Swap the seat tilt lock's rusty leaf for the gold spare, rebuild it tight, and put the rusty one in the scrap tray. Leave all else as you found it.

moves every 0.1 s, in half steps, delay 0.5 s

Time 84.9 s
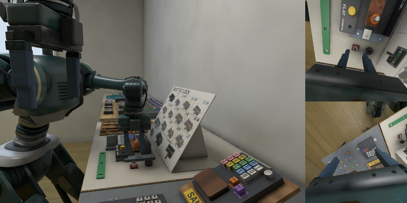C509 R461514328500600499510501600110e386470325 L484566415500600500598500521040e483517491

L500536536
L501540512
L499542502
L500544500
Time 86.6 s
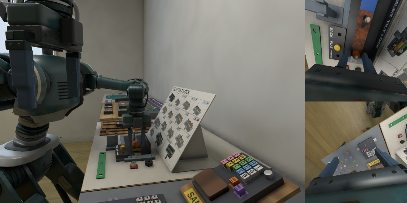C509 R461514328500600499510501600110e386470325 L485575437500600500598500521031e483522513

hold
L500488500
L499472497
L501456498
L500448496
L494454481
L483470463
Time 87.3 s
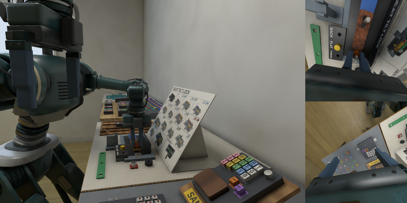C509 R461514328500600499510501600110e386470325 L485575437500600500598500521019e483522513

L469492436e503490439
L457510414e499498412
L454530404e492514407
L456546409e486522411
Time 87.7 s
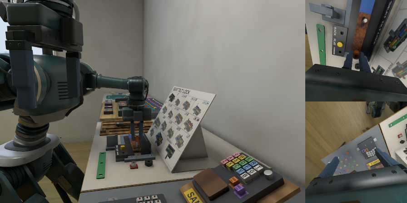C509 R461514328500600499510501600110e386470325 L484566437500600500598500521019e484518511

L467564432
L477574455
L489566477
L495548491
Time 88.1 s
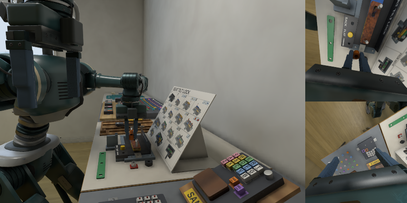C509 R461514328500600499510501600110e386470325 L477565422500600501598500521019e483517495

L500528500
L499518502
hold
hold
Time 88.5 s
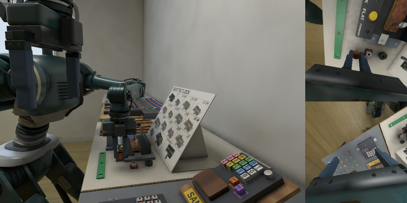C509 R461514328500600499510501600110e386470325 L471579409500600501598500521019e480524484

hold
L500502500
L500504500
hold
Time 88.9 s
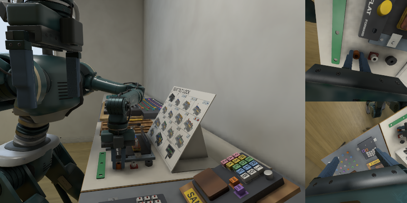C509 R461514328500600499510501600110e386470325 L471584409500600500598500521019e480527484

hold
L500504500499500502512
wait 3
L502494501
L502484501
L500468500
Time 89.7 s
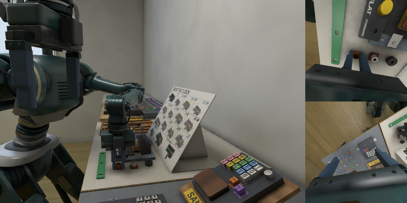C509 R461514328500600499510501600110e386470325 L471585409500600500598500521028e480527484

L500452500
L505438513500500500518
L511430532
L516436557e516462557
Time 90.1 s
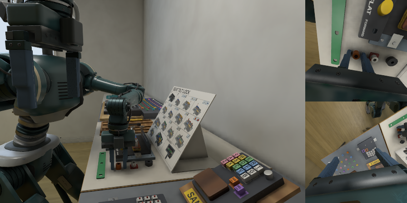C509 R461514328500600499510501600110e386470325 L471583409500600500598500521031e480526484

L522452582
L527472598
L529484604
L527498603501500498500
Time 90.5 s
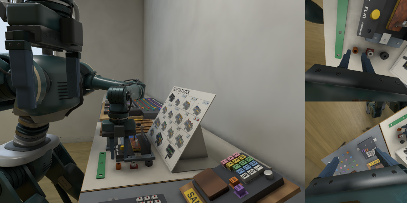C509 R461514328500600499510501600110e386470325 L472571412500600500598500521042e482521487

L526510597
L521526579
L515540552502500501500
L507548526
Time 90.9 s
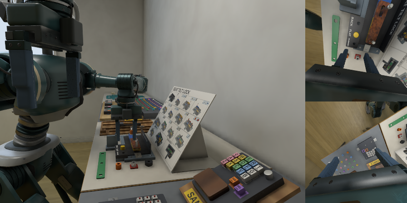C509 R461514328500600499510501600110e386470325 L477564431500600499598500521049e484517507

L503546508
L499534502
L500522500
L500512500
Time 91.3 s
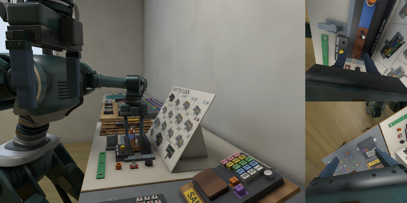C509 R461514328500600499510501600110e386470325 L482569448500600499598500521049e481520524

hold
hold
L500500500500500500460
L500500500500500500460
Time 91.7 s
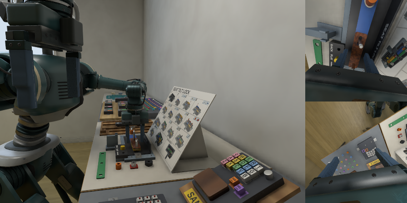C509 R461514328500600499510501600110e386470325 L482576449500600500598500521049e480524525

L500500500500500500460
L500500500500500500465
hold
hold
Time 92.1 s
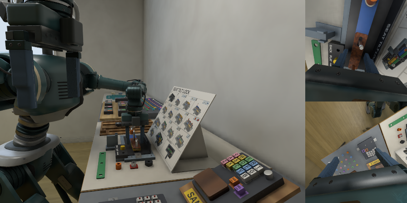C509 R461514328500600499510501600110e386470325 L482577449500600500598500521045e480524525

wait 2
L501488498e503488499
L499476497e504480496
L501460498
L501448498
L500442500
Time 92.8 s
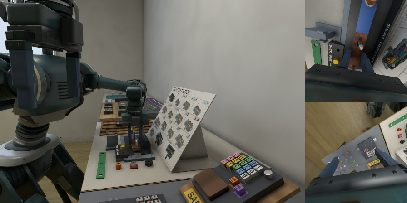C509 R461514328500600499510501600110e386470325 L482577449500600500598500521031e480524525

L500446504
L505456527
L508466551
L512480580
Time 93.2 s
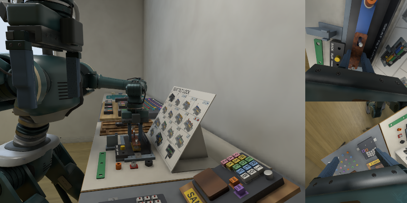C509 R461514328500600499510501600110e386470325 L482571449500600500598500521031e481519524

L514490598
L513498609
L515500610503498499500
L515500610e438494585
